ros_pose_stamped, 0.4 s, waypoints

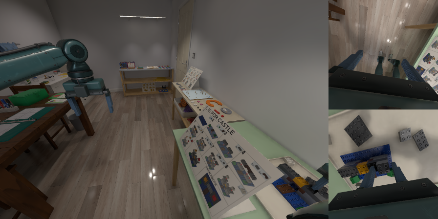R 189 -639 91, 0 0 -100, -100 6 0, 46. L 533 184 345, 0 0 -100, 0 -100 0, 110. Base. Camera 118 -17 569, 85 -16 -51, -19 -98 0
right_pose: {position: {x: 0.1895, y: -0.6392, z: 0.0913}, orientation: {x: 0.687, y: -0.727, z: 0.001, w: 0.001}}
right_gripper: {position: 0.0465}
left_pose: {position: {x: 0.5332, y: 0.1835, z: 0.3450}, orientation: {x: -1.000, y: 0.000, z: 0.000, w: 0.000}}
left_gripper: {position: 0.1100}
base: {forward: 0.0000, left: 0.0000, turn_left: 0.000}

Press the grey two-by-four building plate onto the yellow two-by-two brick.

right_pose: {position: {x: 0.1554, y: -0.6444, z: 0.1144}, orientation: {x: 0.726, y: -0.688, z: 0.006, w: 0.002}}
left_pose: {position: {x: 0.5332, y: 0.1837, z: 0.3450}, orientation: {x: -1.000, y: 0.000, z: 0.000, w: 0.000}}
base: {forward: -0.0001, left: 0.0000, turn_left: 0.000}
